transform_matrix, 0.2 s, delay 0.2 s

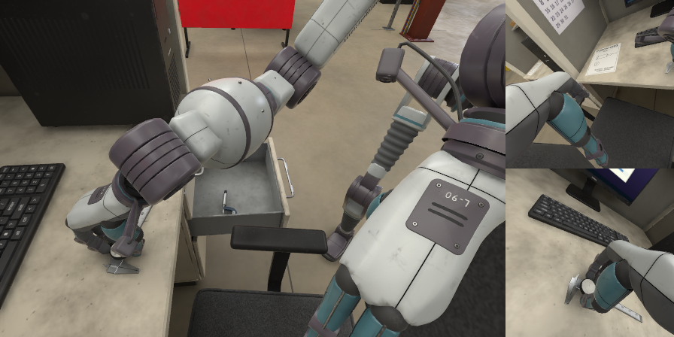R 788 -380 330, 0 0 -100, 48 -88 0, 34, tips 22 30 154, 29 87 154, 6 81 155. L 679 -27 502, 0 0 -100, -100 0 0, 119, tips 21 13 152, 30 -130 154, 6 -130 154. Camera 823 -57 782, -56 -42 -71, -63 77 4
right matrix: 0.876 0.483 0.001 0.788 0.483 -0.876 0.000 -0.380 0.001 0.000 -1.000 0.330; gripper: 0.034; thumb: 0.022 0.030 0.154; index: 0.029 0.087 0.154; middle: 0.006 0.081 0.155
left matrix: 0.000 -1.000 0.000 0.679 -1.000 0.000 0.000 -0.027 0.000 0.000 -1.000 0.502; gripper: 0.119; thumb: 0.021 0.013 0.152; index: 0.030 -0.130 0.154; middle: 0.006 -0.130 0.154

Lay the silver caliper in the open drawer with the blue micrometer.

right matrix: 0.876 0.483 0.002 0.784 0.483 -0.876 -0.001 -0.375 0.002 0.002 -1.000 0.364; gripper: 0.014; thumb: 0.024 0.058 0.145; index: 0.030 0.066 0.150; middle: 0.007 0.072 0.151
